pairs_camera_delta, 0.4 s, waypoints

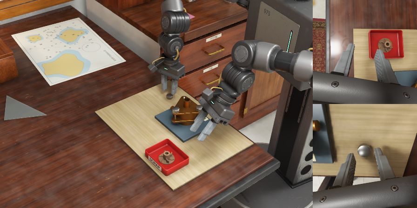R 50 -59 1720, -1 79 62, -78 -39 49, 35. L 126 86 1328, -52 79 32, -41 -56 72, 37. Base. Camera 1065, 1 -79 -62

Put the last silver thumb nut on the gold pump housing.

R: position x=+1 y=+22 z=+18 | base forward=+0 left=+0 turn_left=+0.0
